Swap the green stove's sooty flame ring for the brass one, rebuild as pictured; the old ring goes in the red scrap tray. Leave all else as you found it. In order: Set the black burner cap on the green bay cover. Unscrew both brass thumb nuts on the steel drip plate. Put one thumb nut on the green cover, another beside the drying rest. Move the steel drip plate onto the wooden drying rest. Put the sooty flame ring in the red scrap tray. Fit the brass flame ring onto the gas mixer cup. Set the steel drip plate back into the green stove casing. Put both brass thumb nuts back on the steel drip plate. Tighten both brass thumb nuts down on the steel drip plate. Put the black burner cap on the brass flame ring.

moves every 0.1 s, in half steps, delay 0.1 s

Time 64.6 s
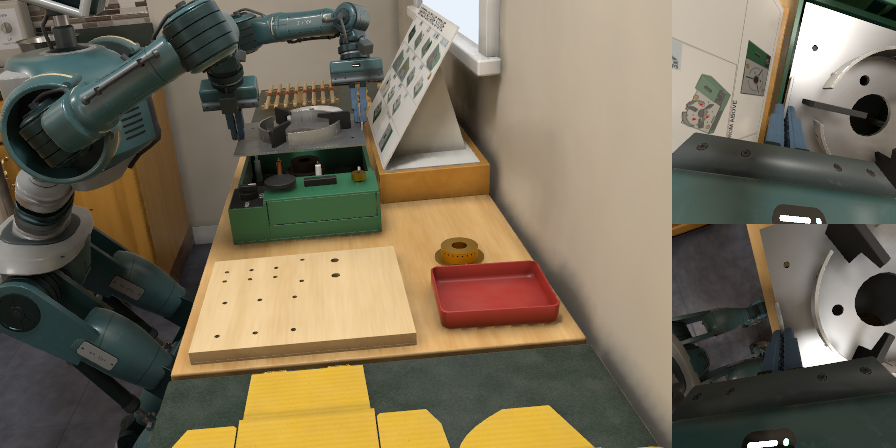C525 R442597581499594534600500503003e452532491 L506597591502594466400501496003e439554648

R490498587 L483498585
R491498585 L483498585
R493498587 L483498585500500503500
R493498587 L483498585
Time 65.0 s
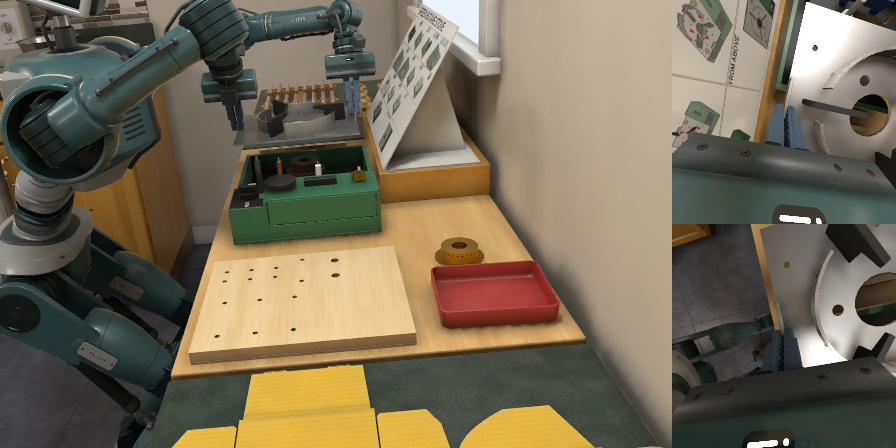C525 R439597600498594534600500504003e452533510 L504597610502594466400501496003e433555659

R493498587 L483498585
R493498587 L483498585
R494500585 L483502583
R495518578 L484520575
